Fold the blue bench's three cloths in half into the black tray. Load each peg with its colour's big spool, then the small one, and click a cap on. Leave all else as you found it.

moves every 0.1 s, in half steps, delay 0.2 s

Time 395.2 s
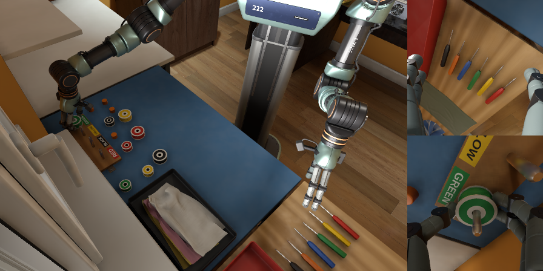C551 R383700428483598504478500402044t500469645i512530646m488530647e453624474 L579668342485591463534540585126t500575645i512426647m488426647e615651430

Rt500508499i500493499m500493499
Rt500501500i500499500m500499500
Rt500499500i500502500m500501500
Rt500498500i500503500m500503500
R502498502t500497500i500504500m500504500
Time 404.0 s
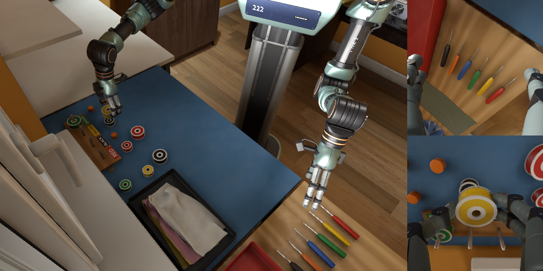C551 R415688432491599489575500433043t500470645i512529646m488531646e453624512 L579668342485592463534540585126t500575645i512426647m488426647e614651430

R458480469500468502500
R458484467500468502500
R462488470498468502500
R464492472498470502500
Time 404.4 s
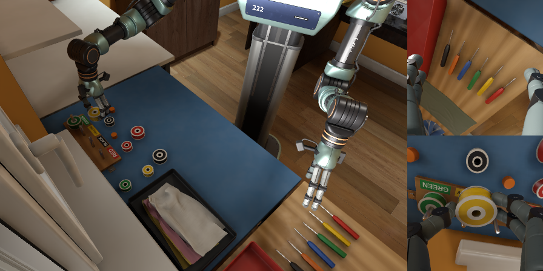C551 R405684424494599488588500453043t500470645i512529646m488531646e452626500 L580668342485591463534540585126t500575645i512426647m488426647e615651430

R468496474496472504500
R469500476494476504500
R475502482496484504500
R485502487
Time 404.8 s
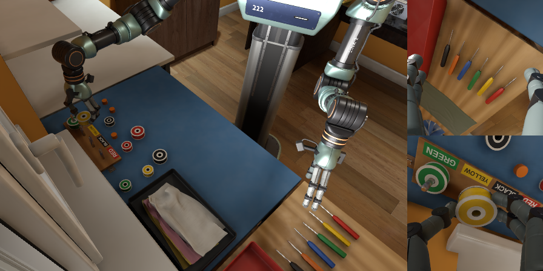C551 R397684418496599484596500474043t500470645i512529646m488531646e451626489 L579668342485592463534540585126t500575645i512426647m488426647e615651430

R494500494
R498500498
hold
hold
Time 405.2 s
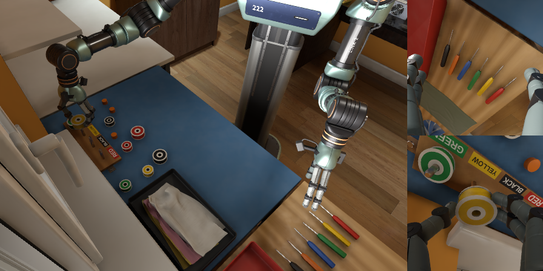C551 R394685415496598483598500478043t500470645i512529646m488531646e451625484 L579668342485592463534540585126t500575645i512426647m488426647e615651430

hold
R502498502
R500498502
R500500502
R500502502
R502504502
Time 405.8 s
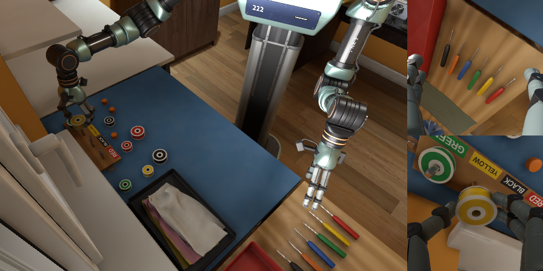C551 R394685415496598483598501478043t500470645i512529646m488531646e451625483 L580668342485592463534540585126t500575645i512426647m488426647e615651430

R502504502
R502504502
R502504500
R504504500
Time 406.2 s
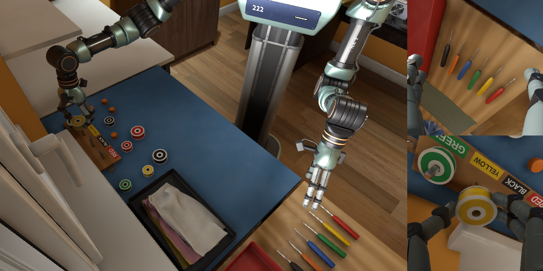C551 R393687416496598483598501478043t500470645i512529646m488531646e452625483 L580668342485592463534540585126t500575645i512426647m488426647e615651430

R504504502
R502502502500500500500
R502500502
hold
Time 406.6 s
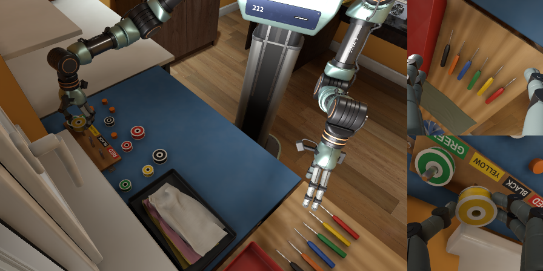C551 R393688415496598483598501478043t500470645i512529646m488531646e452625482 L580668342485592463534540585126t500575645i512426647m488426647e615651430

hold
hold
R502502502
R502508502
R502516500
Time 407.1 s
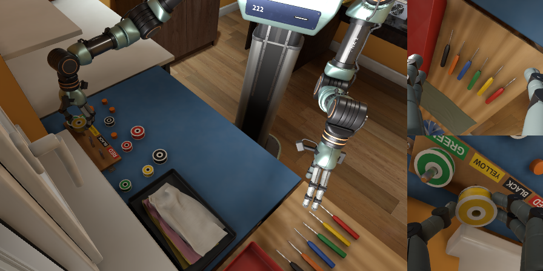C551 R393689416496598483598500478043t500470645i512529646m488531646e452625482 L580668342485592463534540585126t500575645i512426647m488426647e615651430

R504522500
R504524500
R504524500
R502524502
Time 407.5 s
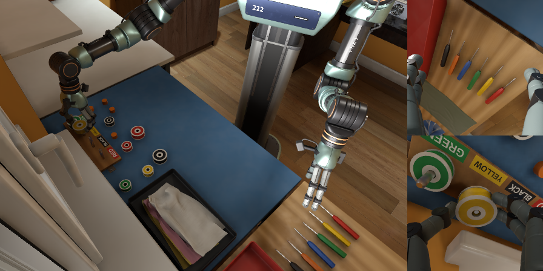C551 R393693416496598483598500478043t500470645i512529646m488531646e453626481 L580668342485592463534540585126t500575645i512426647m488426647e615651430

R502524502
R502518500
R504510500
R504502502
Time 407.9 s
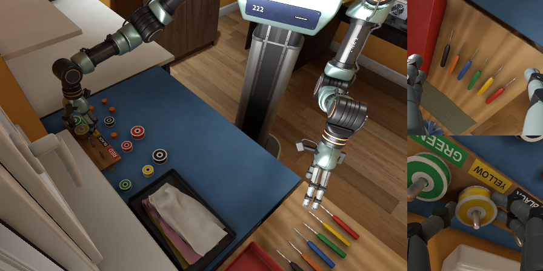C551 R393699416496598483598500478043t500470645i512529646m488531646e454626478 L580668342485591463534540585126t500575645i512426647m488426647e615651430

R502498502
hold
hold
Rt500512497i500491498m500490498
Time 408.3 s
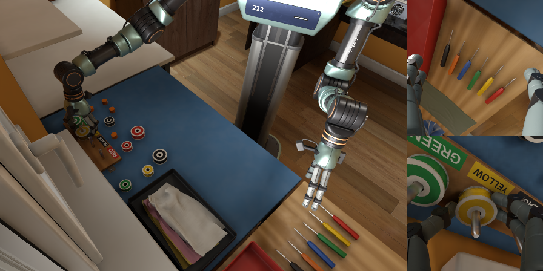C551 R393701416496598483598500478043t500470645i512529646m488531646e454627477 L580668342485591463534540585126t500575645i512426647m488426647e615651430

Rt500504499i500497499m500496499
Rt500499500i500501500m500501500
Rt500498500i500502500m500502500
Rt500497500i500503500m500503500
Rt500496500i500504500m500504500
Rt500495500i500505500m500504500
Rm500502500
Ri500503500m500501500
hold
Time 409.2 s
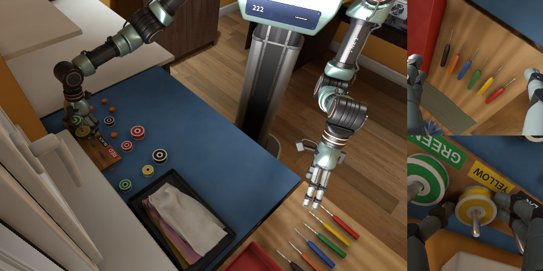C551 R393701415496598483598500478053t500465645i512533646m488535646e454627477 L580668342485591463534540585126t500575645i512426647m488426647e615651430

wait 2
R502492502t500495500i500505500m500505500
R502484502
R504470500
R504458500
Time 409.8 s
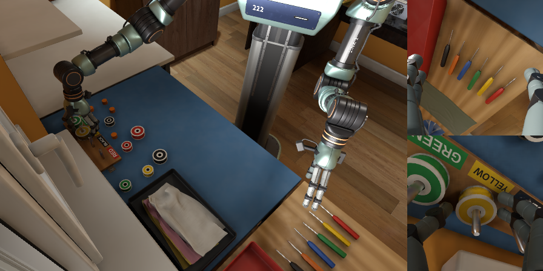C551 R393700416496598483598500478060t500460645i512538646m488538646e454627478 L580668342485592463534540585126t500575645i512426647m488426647e615651430

R506452502
R508452506
R513458509
R521466509
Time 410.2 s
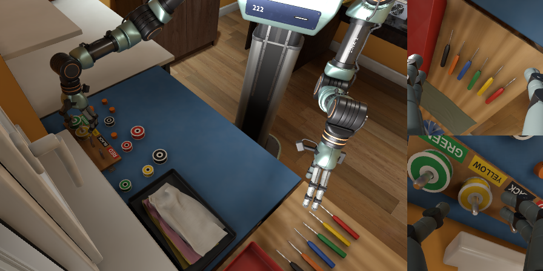C551 R394691416495598483598501478066t500458645i512541646m488541646e453626481 L580668342485592463534540585126t500575645i512426647m488426647e615651430

R534478502500504498500
R546492495502508498500
R563496486502514498500
R576498477502518498500
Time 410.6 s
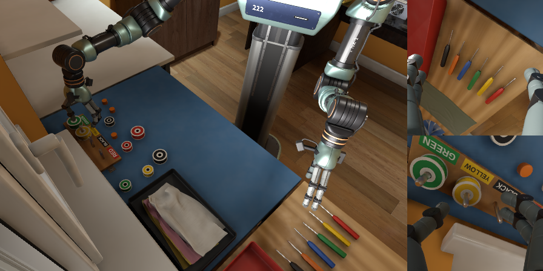C551 R399686417496599483597500476066t500458645i512541646m488541646e452626487 L580668342485591463534540585126t500575645i512426647m488426647e615651430

R586498469502520498500
R588496467504520498500
R584496471502518498500
R580498473500518500500
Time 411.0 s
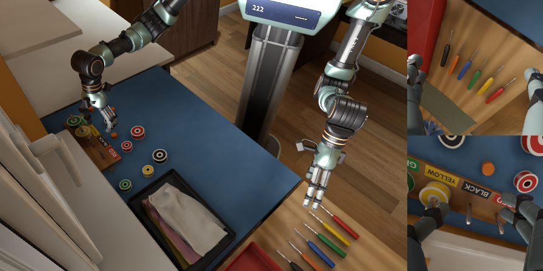C551 R415686411495599486593500464066t500458645i512541646m488541646e458632488 L580668342485592463534540585126t500575645i512426647m488426647e615651430

R574500475500516500500
R572502476500514500500
R572506476500514500500
R572508476500514500500
